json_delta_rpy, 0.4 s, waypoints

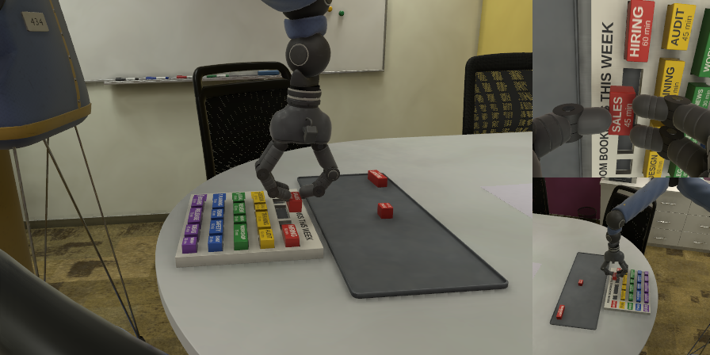R 713 -269 73, -10 4 -99, -99 -11 10, 17, tips 0 -20 158, 15 19 160, -15 19 160. Base. Camera 690 -1073 359, -4 96 -29, 100 3 -3

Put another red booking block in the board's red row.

{"arm": {"position": {"x": -15.9, "y": -12.8, "z": -8.0}, "rotation": {"roll": 0.2, "pitch": 1.2, "yaw": -0.3}, "grip": 0.01, "thumb": {"thumb_x": 0.0, "thumb_y": 2.3, "thumb_z": -1.1}, "index": {"index_x": 0.0, "index_y": -2.8, "index_z": -1.1}, "middle": {"middle_x": 0.0, "middle_y": -1.1, "middle_z": -0.3}}}
